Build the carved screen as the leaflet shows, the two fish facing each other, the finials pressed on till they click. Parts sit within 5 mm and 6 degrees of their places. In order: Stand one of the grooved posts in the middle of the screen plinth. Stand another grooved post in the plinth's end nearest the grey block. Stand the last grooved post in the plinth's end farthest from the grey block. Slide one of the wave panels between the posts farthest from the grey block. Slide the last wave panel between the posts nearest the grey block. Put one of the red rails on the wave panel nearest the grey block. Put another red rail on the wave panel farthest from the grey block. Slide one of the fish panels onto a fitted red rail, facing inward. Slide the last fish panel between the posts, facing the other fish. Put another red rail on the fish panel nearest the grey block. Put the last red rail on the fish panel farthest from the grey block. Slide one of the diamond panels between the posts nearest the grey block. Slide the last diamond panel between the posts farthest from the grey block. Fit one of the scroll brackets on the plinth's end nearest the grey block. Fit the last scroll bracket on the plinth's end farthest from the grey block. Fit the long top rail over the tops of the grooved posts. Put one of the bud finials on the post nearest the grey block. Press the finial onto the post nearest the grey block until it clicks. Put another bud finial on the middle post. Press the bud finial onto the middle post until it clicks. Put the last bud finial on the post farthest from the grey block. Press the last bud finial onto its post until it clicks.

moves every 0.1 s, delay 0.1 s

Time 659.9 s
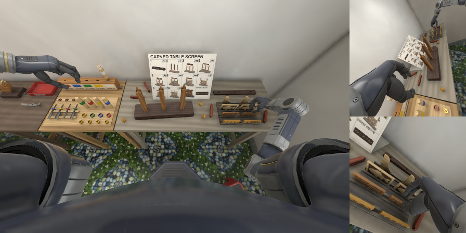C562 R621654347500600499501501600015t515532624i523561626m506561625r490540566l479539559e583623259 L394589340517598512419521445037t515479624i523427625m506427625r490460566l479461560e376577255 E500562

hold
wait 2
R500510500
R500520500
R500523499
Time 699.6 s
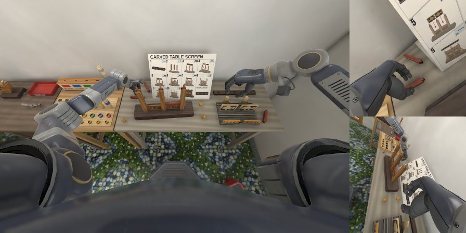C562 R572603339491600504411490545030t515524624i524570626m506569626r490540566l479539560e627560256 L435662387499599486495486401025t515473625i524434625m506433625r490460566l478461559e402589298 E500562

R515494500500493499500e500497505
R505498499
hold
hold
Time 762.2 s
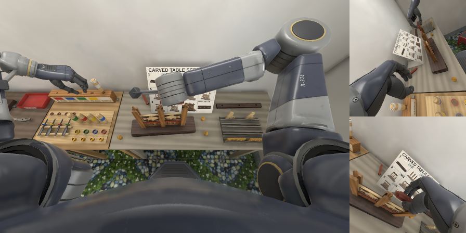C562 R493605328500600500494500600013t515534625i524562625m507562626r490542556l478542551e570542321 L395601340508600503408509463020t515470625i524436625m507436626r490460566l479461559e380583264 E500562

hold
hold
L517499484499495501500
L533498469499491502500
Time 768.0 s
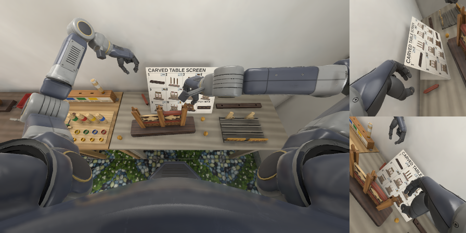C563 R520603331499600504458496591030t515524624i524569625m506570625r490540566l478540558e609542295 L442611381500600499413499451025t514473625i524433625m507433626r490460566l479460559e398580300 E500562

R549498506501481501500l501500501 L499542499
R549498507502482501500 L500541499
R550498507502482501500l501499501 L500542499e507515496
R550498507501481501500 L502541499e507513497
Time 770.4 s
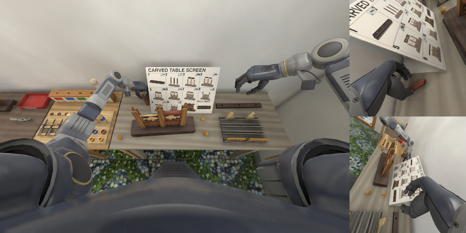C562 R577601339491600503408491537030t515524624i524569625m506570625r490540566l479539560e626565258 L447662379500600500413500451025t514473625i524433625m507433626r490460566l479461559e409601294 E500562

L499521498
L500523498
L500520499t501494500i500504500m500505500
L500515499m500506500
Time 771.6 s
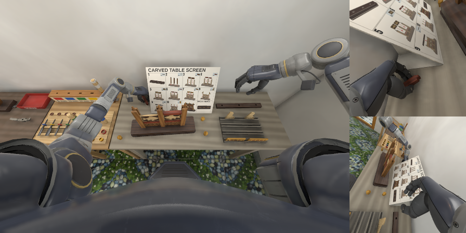C562 R577601339491600503408491537030t515524624i524569625m506570625r490540566l479539560e626565258 L447674378500600500412500452013t515467624i524438625m506439625r490460564l479460557e414604295 E500562

Lm500508497r500500497l501499498
L499493499r500500497l501499498
L499482499e491495500
L497474499r500499497l500500498e488492499
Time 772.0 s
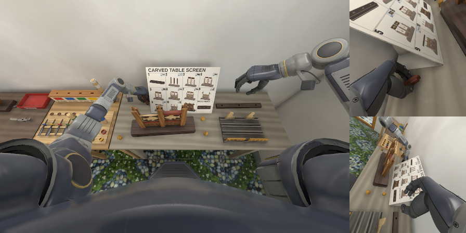C562 R577601339491600503408491537030t515524624i524569625m506570625r490540566l479539560e626565258 L447672378501600500412500452013t515467624i524438625m506439626r490460560l479460555e412603294 E500562

L493471499
L491470498r500499498l500500498
L491469499
L493468499r499499498l500499498
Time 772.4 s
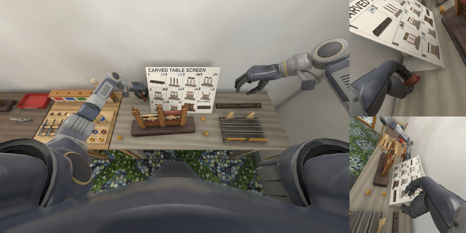C562 R577601339491600503408491537030t515524624i524569625m506570625r490540566l479539560e626565258 L444659378500600500412500452013t515467624i524438625m506439626r490459557l479459552e407600293 E500562

L496466498
L497462499e489486503
L498458499e489483505
L499456499e490483505
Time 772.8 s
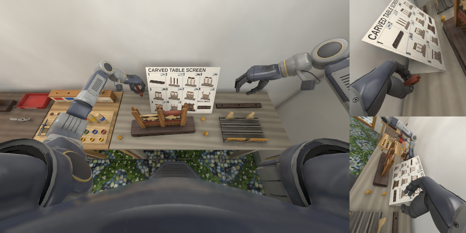C562 R577601339491600503408491537030t515524624i524569625m506570625r490540566l479539560e626565258 L443646378500600500412500452013t515467624i524438625m506439626r490458556l478459551e403597293 E500562

L500455499e492483506
L500455499e493481507
L500455499e494480508
L500455498e495479508
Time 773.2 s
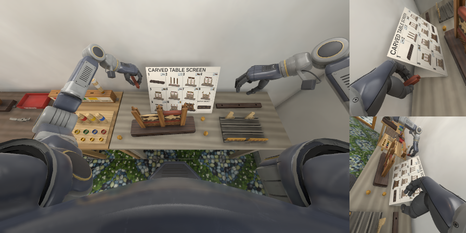C562 R577601339491600503408491537030t515524624i524569625m506570625r490540566l479539560e626565258 L443624378500600500412500452013t515467624i524438625m506439626r490458556l478459551e398587296 E500562

L500454498e496478509
L501458498500499500500e497481507
L504467495500495500500e496486504
L508476493500490500500
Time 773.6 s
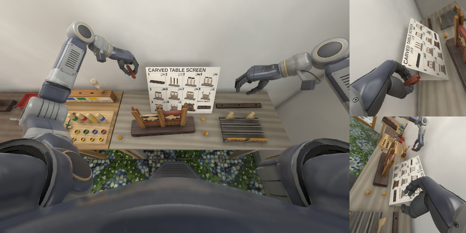C562 R577601339491600503408491537030t515524624i524569625m506570625r490540566l479539560e626565258 L443607378500600500413500451013t515467624i524438625m506439626r490458556l478459551e397580298 E500562

L512486489500486500500
L515492487500483500500
L515495486500481500500
L516495487500481499500
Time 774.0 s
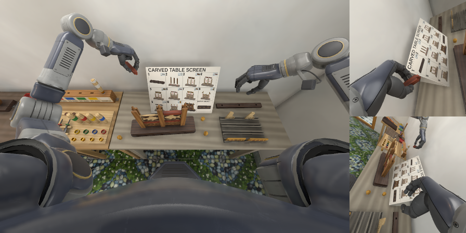C562 R577601339491600503408491537030t515524624i524569625m506570625r490540566l479539560e626565258 L448600374500600500424500435013t515467624i524438625m506439626r490458556l478459551e394579296 E500562

L516496487500481499500
L516495487500481500500
L516495486500481500500e500495502
L516495486500481500500e501492505
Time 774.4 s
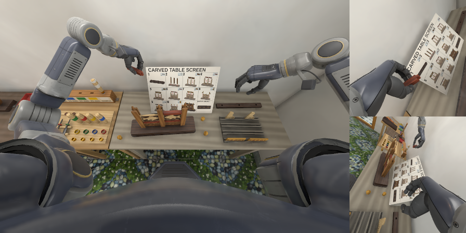C562 R577601339491600503408491537030t515524624i524569625m506570625r490540566l479539560e626565258 L456598368500600501449501414013t515467624i524438625m506439626r490458556l478459551e393579294 E500562

L516495486500481500500
L516495487500481500500
L516496487500481500500
L516496486500481499500
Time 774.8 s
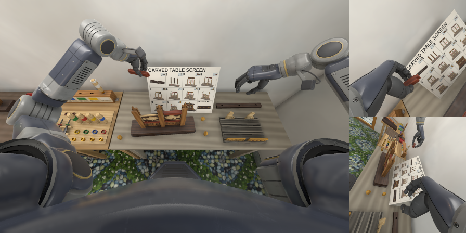C562 R577601339491600503408491537030t515524624i524569625m506570625r490540566l479539560e626565258 L463596363500600501475501403013t515467624i524438625m506439626r490458556l478459551e396577299 E500562

L516495486500481499500
L513495488499483500500
L510496491499487500500t500486496r500499500
L506498494500492500500
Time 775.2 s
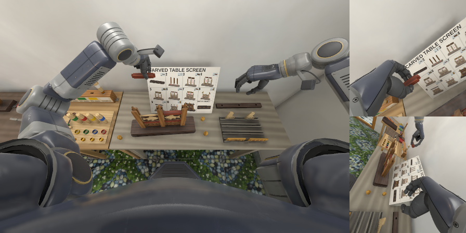C562 R577601339491600503408491537030t515524624i524569625m506570625r490540566l479539560e626565258 L469594357500600501501501400013t515467624i524438625m506439626r490458556l478459551e402574306 E500562

L502499497
L500499498
hold
hold
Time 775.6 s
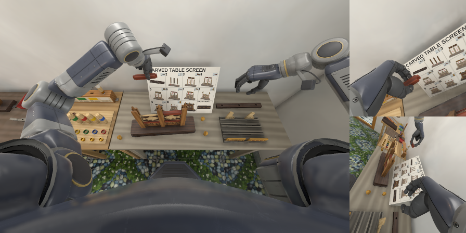C562 R577601339491600503408491537030t515524624i524569625m506570625r490540566l479539560e626565258 L471594356500600501506501400013t515467624i524438625m506439626r490457556l478459551e403574307 E500562

B496500500
B484500500
B468501500
B455502500
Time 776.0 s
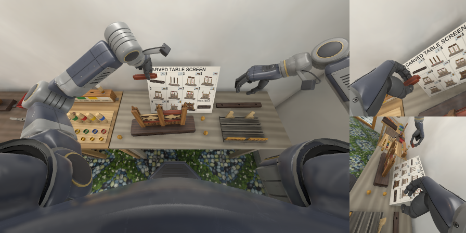C563 R577601338491600503408491537030t515524624i524569625m506570625r490540566l479539560e626565255 L471595356500600500506500400013t515467624i524438625m506439626r490457556l478459551e403574305 E500562

B449502500
B451501500
B460501500
B474500500
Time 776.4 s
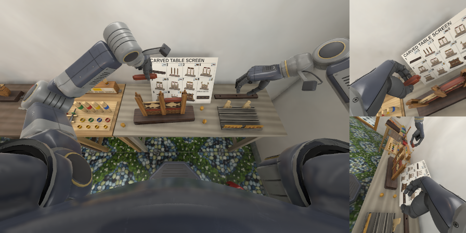C562 R577600340491600504408490537030t515524624i524569625m506570625r490540566l479539560e626565258 L471593357500600502506502400013t515467624i524438625m506439626r490457556l478459551e403574307 E500562

hold
hold
hold
hold
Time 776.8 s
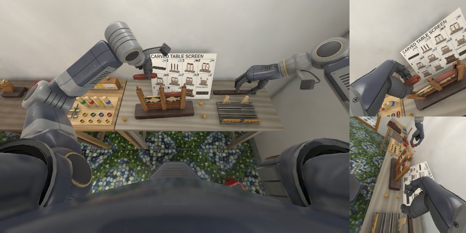C562 R577601340491600504408490537030t515524624i524569625m506570625r490540566l479539560e626565259 L471594357500600501506501400013t515467624i524438625m506439626r490457556l478459551e403574308 E500562

hold
hold
hold
hold
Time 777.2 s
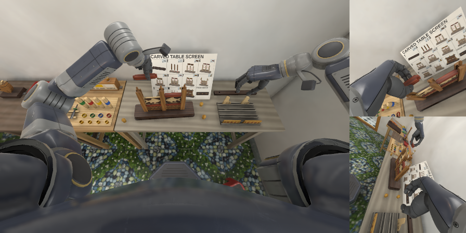C562 R577601339491600504408490537030t515524624i524569625m506570625r490540566l479539560e626565258 L471594356500600501506501400013t515467624i524438625m506439626r490457556l478459551e403574307 E500562

hold
hold
L500514499
L501527499
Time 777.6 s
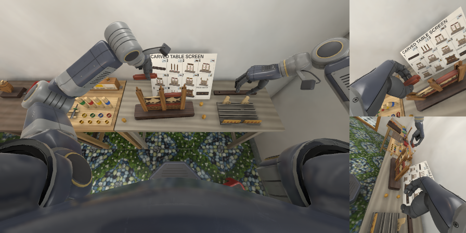C563 R577601339491600503408491537030t515524624i524569625m506570625r490540566l479539560e626565257 L471595357500600501506501400013t515467624i524438625m506439626r490457556l478459551e403575306 E500562

L500527500
L500519500500499500500
L500510500
hold
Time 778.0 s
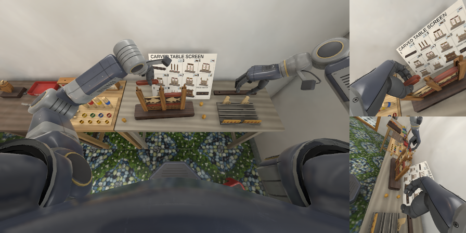C562 R577601339491600503408491537030t515524624i524569625m506570625r490540566l479539560e626565258 L471605357500600500507500400013t515467624i524438625m506439626r490457556l478459551e403581304 E500562

hold
hold
hold
L499502498500501500500
L499505498500503501500
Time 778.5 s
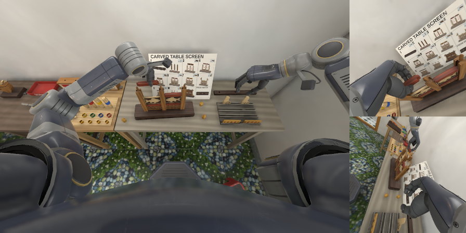C562 R577601339491600503408491537030t515524624i524569625m506570625r490540566l479539560e626565258 L471606357500600501506501400013t515467624i524438625m506439626r490457556l478459551e403581304 E500562

L499507498501503501500e497501497
L499508498501502500500e497502496
L499512498e497505495
L500516499
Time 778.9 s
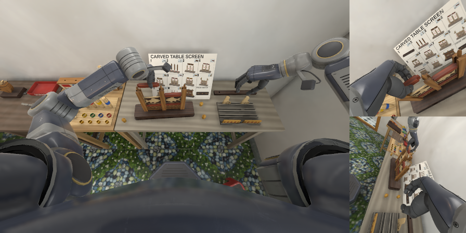C562 R577601339491600503408491537030t515524624i524569625m506570625r490540566l479539560e626565258 L471609357499600501503501400013t515467624i524438625m506439626r490457556l478459551e402582303 E500562

L499516499
L499514499
L499510499
L499506499
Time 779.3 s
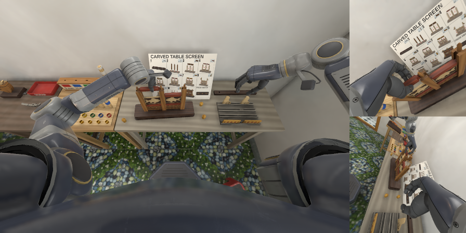C562 R577601339491600503408491537030t515524624i524569625m506570625r490540566l479539560e626565258 L471616357499600501503501400013t515467624i524438625m506439626r490457556l478459551e402585300 E500562

L499503499
hold
hold
hold
L500515499
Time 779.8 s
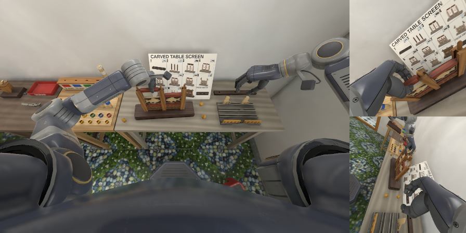C562 R577601339491600503408491537030t515524624i524569625m506570625r490540566l479539560e626565258 L471618357499600501503501400013t515467624i524438625m506439626r490457556l478459551e401586300 E500562

L500530499e500513491
L499529499e499512491
L498519499
L499511499
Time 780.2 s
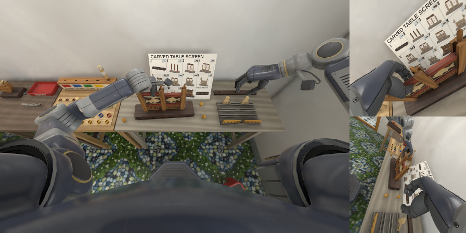C562 R577601339491600503408491537030t515524624i524569625m506570625r490540566l479539560e626565258 L471628357499600501503501400013t515467624i524438625m506439626r490457556l478459551e401591296 E500562

L500507499
hold
hold
hold
